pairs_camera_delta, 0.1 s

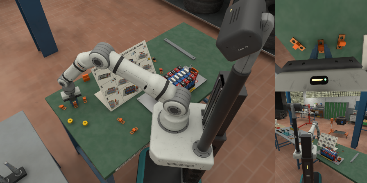R -407 78 1385, 1 65 76, 90 -34 28, 20. Base. Camera 1117, -1 -65 -76

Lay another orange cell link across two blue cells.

position x=+0 y=-2 z=-3 grip=-9 | base forward=+0 left=+0 turn_left=+0.0
